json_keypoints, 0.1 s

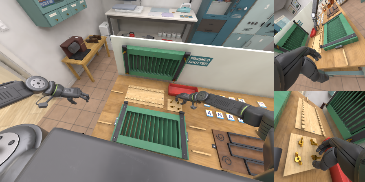R 543 -240 33, 0 0 -100, 61 80 0, 27, tips 13 19 104, 20 59 105, 5 59 105, -9 34 56, -18 33 50. L 303 395 211, 0 0 -100, -51 86 0, 53, tips 13 -6 104, 20 -72 105, 6 -72 105, -8 -34 55, -18 -33 50. Base. Camera 123 17 689, 56 13 -82, 22 -98 0
{"right": {"points": [543.0, -240.0, 152.9, 528.4, -259.3, 33.0, 557.1, -221.6, 32.8], "thumb": [12.9, 19.4, 103.9], "index": [19.9, 59.5, 105.1], "middle": [5.5, 59.2, 105.5], "ring": [-8.6, 34.1, 55.5], "little": [-17.9, 33.0, 49.8]}, "left": {"points": [303.1, 394.2, 331.4, 284.4, 426.1, 211.5, 322.2, 363.1, 211.4], "thumb": [12.7, -6.0, 104.5], "index": [20.1, -72.1, 105.5], "middle": [5.7, -72.1, 105.1], "ring": [-7.9, -33.9, 55.2], "little": [-17.8, -32.8, 49.9]}, "base": [0.0, 0.0, 0.000]}

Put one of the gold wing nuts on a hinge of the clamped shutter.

{"right": {"points": [542.8, -239.8, 139.3, 528.6, -259.0, 19.3, 557.0, -221.5, 19.2], "thumb": [12.9, 19.9, 104.0], "index": [19.5, 59.4, 105.0], "middle": [5.5, 58.7, 105.4], "ring": [-8.6, 34.1, 55.6], "little": [-17.4, 33.2, 49.5]}, "left": {"points": [303.0, 394.1, 331.5, 284.3, 426.0, 211.5, 322.1, 362.9, 211.4], "thumb": [12.8, -5.6, 104.5], "index": [20.0, -72.3, 105.5], "middle": [5.7, -71.6, 105.2], "ring": [-7.9, -33.9, 55.3], "little": [-17.4, -32.9, 49.3]}, "base": [0.0, 0.1, 0.000]}
